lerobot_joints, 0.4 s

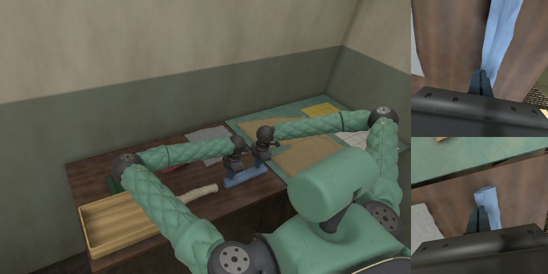R joints 107 49 -121 116 -89 69 -35, 691 -229 36, 1 0 -100, -99 -15 -1, 2. L joints 86 25 -95 110 84 -85 4, 658 -57 36, 0 1 -100, -99 -14 0, 2. Torso joints 585. Camera -224 486 1073, 72 -32 -62, -35 -93 7
{"right_j1.pos": 106.7, "right_j2.pos": 49.0, "right_j3.pos": -120.7, "right_j4.pos": 115.9, "right_j5.pos": -88.5, "right_j6.pos": 68.9, "right_j7.pos": -34.9, "right_grip.pos": 2, "left_j1.pos": 86.0, "left_j2.pos": 24.9, "left_j3.pos": -94.9, "left_j4.pos": 110.1, "left_j5.pos": 83.9, "left_j6.pos": -85.3, "left_j7.pos": 4.0, "left_grip.pos": 2, "t1.pos": 585.3}

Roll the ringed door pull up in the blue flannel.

{"right_j1.pos": 105.2, "right_j2.pos": 48.5, "right_j3.pos": -121.0, "right_j4.pos": 114.8, "right_j5.pos": -89.4, "right_j6.pos": 67.8, "right_j7.pos": -35.1, "right_grip.pos": 5, "left_j1.pos": 84.9, "left_j2.pos": 24.6, "left_j3.pos": -95.6, "left_j4.pos": 109.0, "left_j5.pos": 82.7, "left_j6.pos": -84.5, "left_j7.pos": 3.3, "left_grip.pos": 5, "t1.pos": 583.6}
